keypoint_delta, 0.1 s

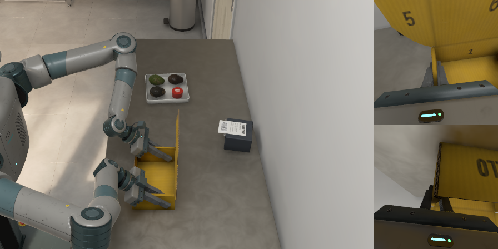R -22 1276 926, 77 64 2, -1 -2 100, 19. L -22 1284 1151, 78 63 1, 1 0 -100, 9. Base. Camera 1316, 3 69 72, 100 -4 0

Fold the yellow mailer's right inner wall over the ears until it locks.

R502508499500501515500503477 L500504502497504507498504489 B500500500
